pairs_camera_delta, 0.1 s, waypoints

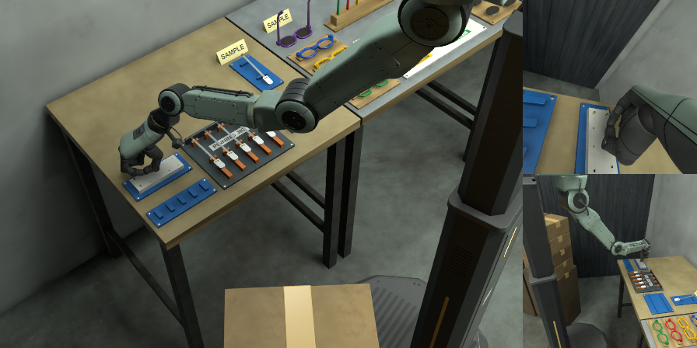R -319 -2 1764, 5 65 75, -99 15 -6, 0, tips 22 47 128, 26 63 130, 8 53 85, -13 49 75. Base. Camera 1324, -5 -66 -75

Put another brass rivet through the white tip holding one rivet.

position x=+4 y=-13 z=-8 thumb thumb_x=+0 thumb_y=+3 thumb_z=-2 index index_x=+0 index_y=-2 index_z=-1 middle middle_x=+0 middle_y=+0 middle_z=-5 ring ring_x=+0 ring_y=+1 ring_z=-4
